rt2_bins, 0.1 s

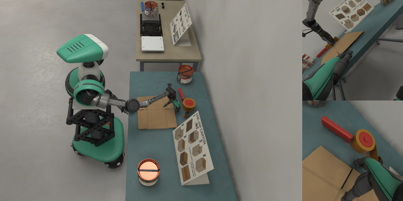R 650 -110 796, -37 1 -93, 93 -5 -37, 96, tips 15 -12 123, 21 106 124, 4 105 126, -12 107 122, -28 103 103. L 257 -70 733, 16 -8 -98, -90 38 -18, 30, tips 55 -104 74, 27 -144 97, 4 -153 102, -18 -145 97, -40 -122 87. Base. Camera 280 -1173 2209, 12 63 -77, 99 -14 4

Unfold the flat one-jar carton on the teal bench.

0 126 128 128 128 128 128 0 128 128 128 128 128 128 128 128 128 128 128 128 128 128 128 130 128 128 128 128 128 175 128 128 128 128 128 128 128 128 128 128 128 128 128 128 128 128 128 128
